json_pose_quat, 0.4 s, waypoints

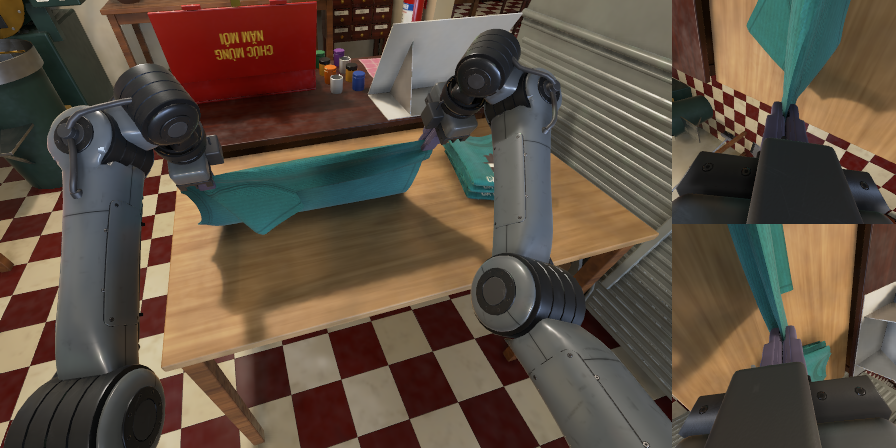R 737 -363 982, 48 0 -88, 88 0 48, 6. L 733 75 980, 48 0 -88, -88 0 -48, 6. Base. Head -16 46. Camera 237 -22 1334, 67 -19 -72, -28 -96 0
{"right": {"position": [0.737, -0.363, 0.982], "rotation": [0.175, 0.686, 0.685, 0.173], "gripper": 0.006}, "left": {"position": [0.733, 0.075, 0.980], "rotation": [0.173, -0.684, 0.687, -0.174], "gripper": 0.006}, "base": [0.000, 0.000, 0.000], "head": [-0.281, 0.802]}

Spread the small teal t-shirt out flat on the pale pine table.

{"right": {"position": [0.739, -0.363, 0.987], "rotation": [0.181, 0.684, 0.683, 0.181], "gripper": 0.007}, "left": {"position": [0.735, 0.075, 0.986], "rotation": [0.180, -0.682, 0.685, -0.182], "gripper": 0.007}}
